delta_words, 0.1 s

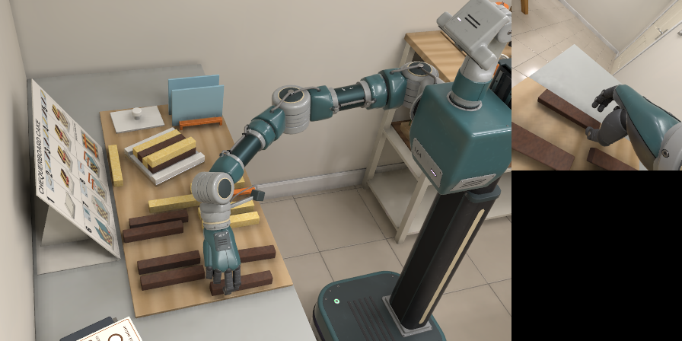R 34 1066 768, -1 100 1, 30 1 -95, 40, tips 15 19 124, 24 74 125, 6 74 125, -10 41 66, -21 39 59. Base. Camera 1128, 7 68 73, 100 -10 0

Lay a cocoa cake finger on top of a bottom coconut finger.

R right 1 down 8 away 1 close 5t500504500i500496500m500496500r500500499l500500500 B500500500
